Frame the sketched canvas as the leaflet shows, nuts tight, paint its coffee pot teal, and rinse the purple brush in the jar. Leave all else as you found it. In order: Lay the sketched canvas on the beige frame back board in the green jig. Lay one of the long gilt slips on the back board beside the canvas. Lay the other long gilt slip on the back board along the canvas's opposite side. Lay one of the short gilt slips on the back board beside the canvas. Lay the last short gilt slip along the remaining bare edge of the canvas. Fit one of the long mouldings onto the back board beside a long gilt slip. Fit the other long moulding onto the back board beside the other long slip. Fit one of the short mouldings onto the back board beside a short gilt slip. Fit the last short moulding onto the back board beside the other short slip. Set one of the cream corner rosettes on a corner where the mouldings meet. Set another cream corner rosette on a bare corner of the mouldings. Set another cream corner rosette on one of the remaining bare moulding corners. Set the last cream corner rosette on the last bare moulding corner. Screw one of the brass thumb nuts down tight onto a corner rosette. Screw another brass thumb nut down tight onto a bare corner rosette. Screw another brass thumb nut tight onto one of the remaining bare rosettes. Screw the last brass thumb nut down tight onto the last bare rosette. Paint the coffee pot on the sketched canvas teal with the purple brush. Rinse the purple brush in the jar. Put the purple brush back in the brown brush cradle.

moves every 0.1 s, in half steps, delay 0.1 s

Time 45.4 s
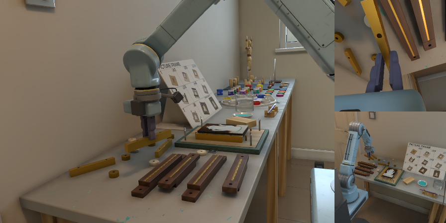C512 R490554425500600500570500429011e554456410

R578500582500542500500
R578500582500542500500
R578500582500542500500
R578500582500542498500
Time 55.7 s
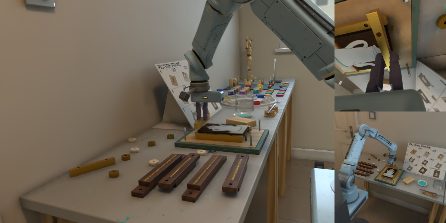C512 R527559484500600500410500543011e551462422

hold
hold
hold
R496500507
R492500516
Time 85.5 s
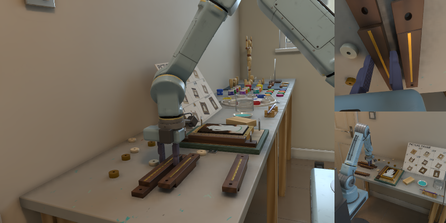C512 R502573425500600500589500455029e554459421

R508446508
R518430519
R533428533500506500500
R545440542500514500500
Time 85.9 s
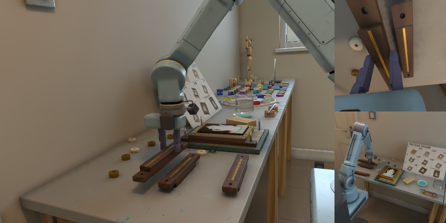C512 R504562427500600500589500455029e561454419

R560462556498528500500
R570482567498542500500
R574496574500550500500
R574498572502552500500
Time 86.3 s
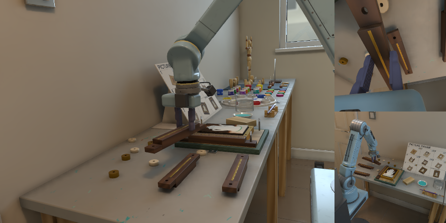C512 R516553438500600499578499438029e574448419

R578500573500552500500
R576500573500552500500
R576500573500552498500
R574498572500552498500
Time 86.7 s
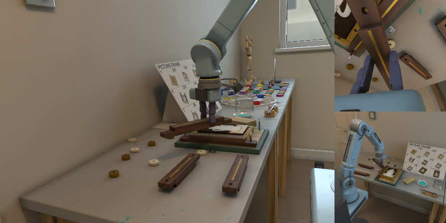C512 R533553454500600500548500412029e582446420

R576500573500552500500
R578500575500552500500
R578500573500552500500
R574500572500552500500
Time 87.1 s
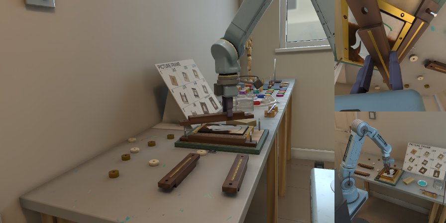C512 R550553470500600500510500401029e587446424

R576500573500552500500
R573500570500550500500
R563504561500544498500
R546510545500532498500
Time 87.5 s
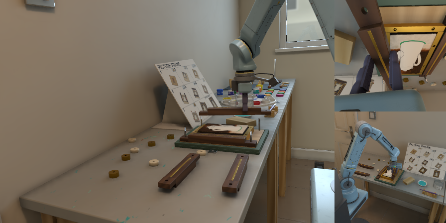C512 R567553486500600499470499405029e590447430

R526508527502518500500
hold
hold
hold
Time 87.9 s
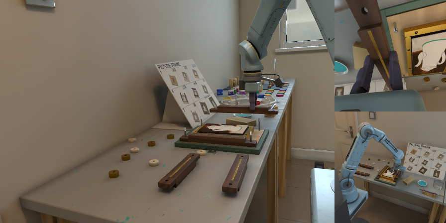C512 R574555492500600500456500410029e591449434

hold
R488500497
R474502496
R461504492
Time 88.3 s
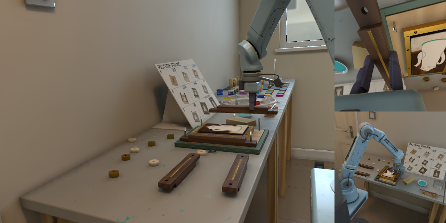C512 R572555492500600500456500410029e591449434

R451504490
R452506492
R464508495
R480506497
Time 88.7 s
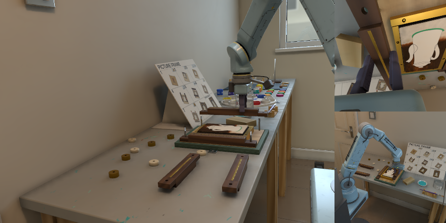C512 R563556490500600500456500410029e586450434

hold
R500500500
hold
hold
R502502500500498498500
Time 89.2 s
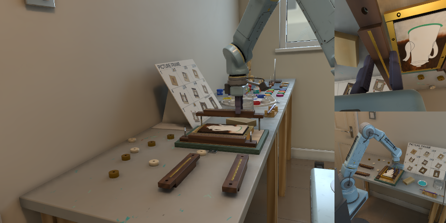C512 R560557490500600500456500410029e585451434

hold
R500506500
R500510500
R500518500
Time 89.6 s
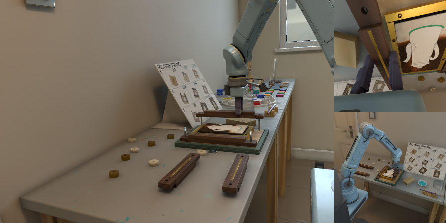C512 R561558490501600501457501410029e585451435

R500524498
R500528500
R500528500
R500526500
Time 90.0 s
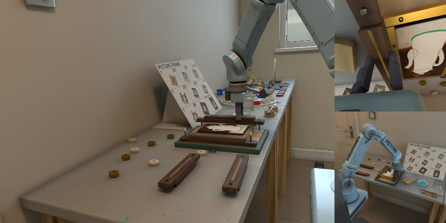C512 R561563490501600500457501410029e583453438

R500524500
R500516500
hold
hold
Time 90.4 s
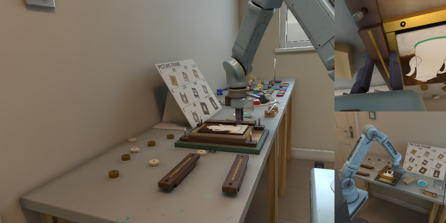C512 R561567490501600500457501410029e582455440

R500500500502500500510
R500500500502500500504
hold
hold
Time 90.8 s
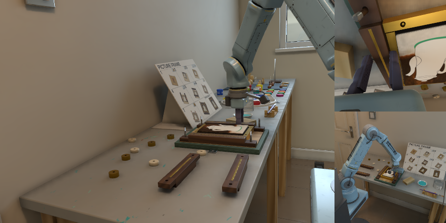C512 R561567490501600501457501410033e582455440

R500496500
R500492500
R500480500
R500466498
R500456494500502500500
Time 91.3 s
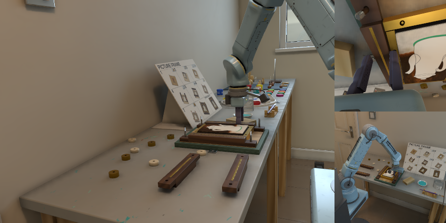C512 R561565490501600501457501410033e582454439

R497452489500504500500
R492456473498512500500
R489466452498520500500
R485480430500530500504
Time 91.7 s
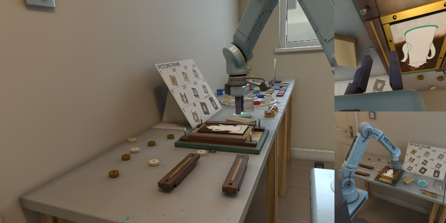C512 R560556487501600501453501412033e585449432

R481492411500538500500
R480500400500544500500
R478504400498546500500
R479504396498546500500
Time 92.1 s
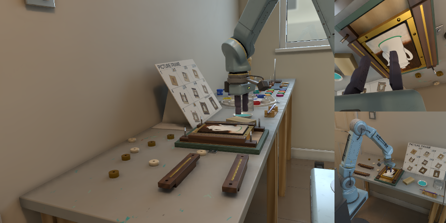C512 R556553469501600501431501428037e586444419

R479502396500546500500
R480502398500544500500
R478502398498546500500
R477502395498546500500
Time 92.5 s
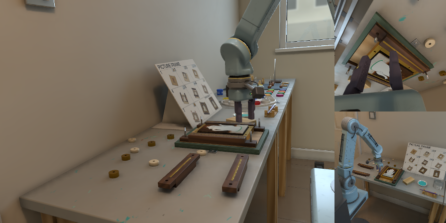C512 R551554446501600501411501455037e588441407

R478504398498546500500
R479504396498546501500
R478502398500546502500
R478502398500546500500
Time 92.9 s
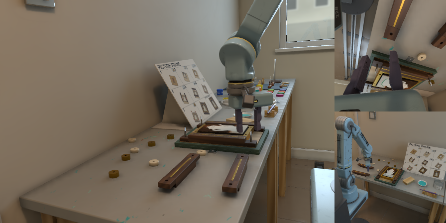C512 R546554423501600500401500489037e591440399

R477502397498544500500
R479502404498542500500
R482502415498538500500
R485502436500528502500
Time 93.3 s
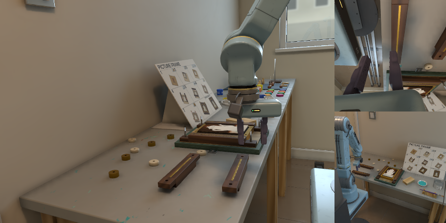C512 R542555402501600500403501522037e591439393

R488500458500518502500
R493500478498510500500
hold
hold
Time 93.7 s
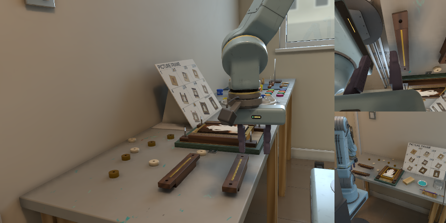C512 R540555391500600500407500537037e589439391

hold
hold
R497504505
R493510511
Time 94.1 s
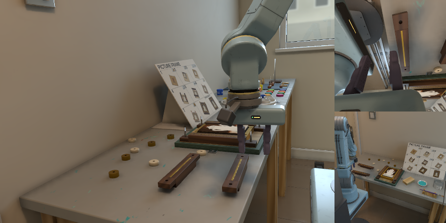C512 R539555391500600499407501537037e589439391

R488518522500502500500
R486526531
R480534540
R477540544502500500500
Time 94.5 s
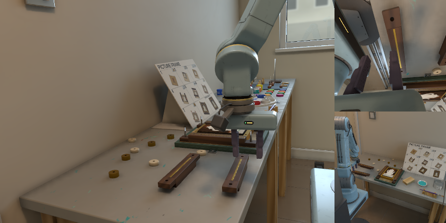C512 R537560397500600499408501538037e584441392

R480540540
R486538531
R494534517
R499528504
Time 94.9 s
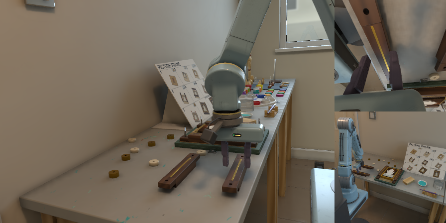C512 R533568405500600500408500538037e572445396

R502520499
R502512499
hold
R502500500500502500463
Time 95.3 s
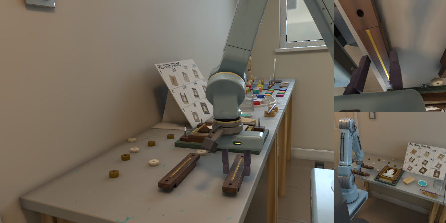C512 R533572405500600500408500538037e567447397

hold
R500500500
hold
hold
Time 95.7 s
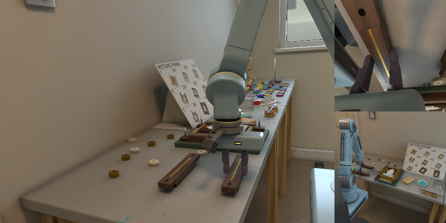C512 R533572405500600500408500539030e567447397

hold
hold
hold
R500488500
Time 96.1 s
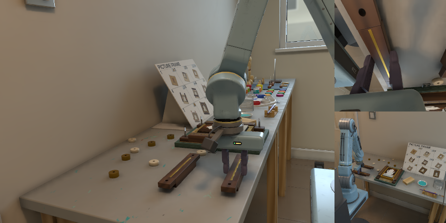C512 R533572405500600500408500539029e567447397

R500472500
R505448505
R509432513
R519430530
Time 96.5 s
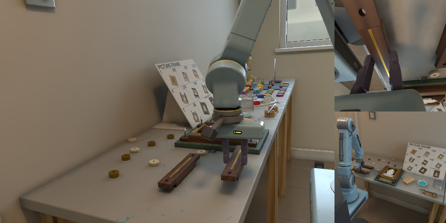C512 R534564406500600500408500539029e573444396

R528440544
R540464564500502500500
R549486576
R553498586500504500500
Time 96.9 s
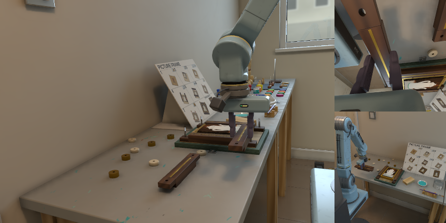C512 R541553417500600500408500540029e589440396

R555500586
R555500586502504499500
R556500588
R554500588500504500500
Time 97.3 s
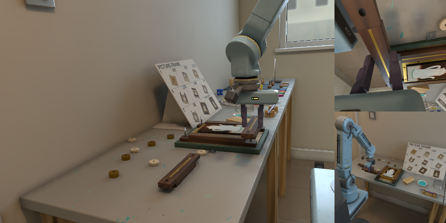C512 R554553435500600500409500542029e593439400

R553502584500504500500
R546506571
R534510554
R519508530
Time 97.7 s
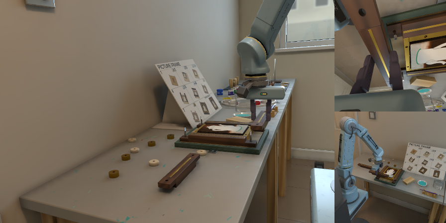C512 R564554452500600500410500543029e592440406

hold
hold
hold
R500500500500502500500
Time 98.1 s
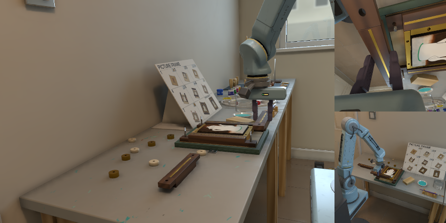C512 R566555454500600500410500543029e591441409

hold
hold
R497500512
R494500525
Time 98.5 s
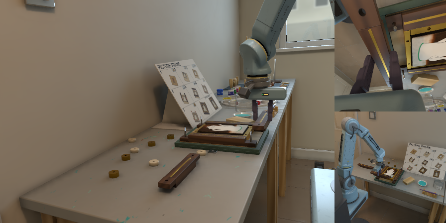C512 R566555454500600500410500544029e591441409

R492500539502500499500
R493502546
R491508543
R494514533502498500500
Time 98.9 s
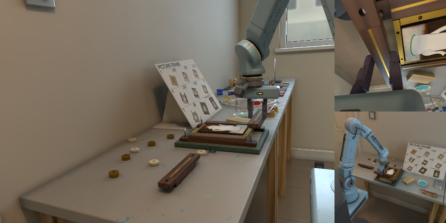C512 R564555463501600501410500544029e587442413

R496516517
R499516506
R500512500
hold
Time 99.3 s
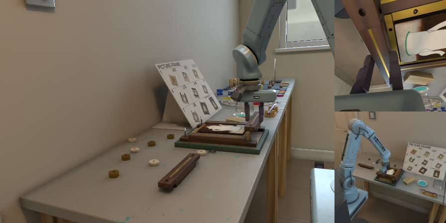C512 R564559467501600502410500543029e584444417

hold
hold
R500500500500502498500
R500502502499502498500
R500506502
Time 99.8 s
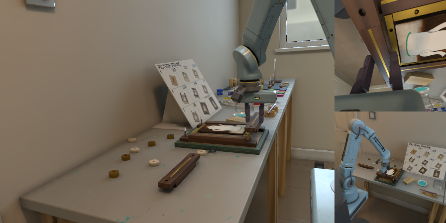C512 R564559466501600502410500544029e583445418

R500512500
R500520498
R500528500
R500530500
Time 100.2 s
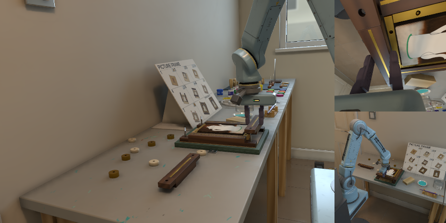C512 R564562466502600501410501544029e581446420

R500528500
R500516500
hold
R500508500
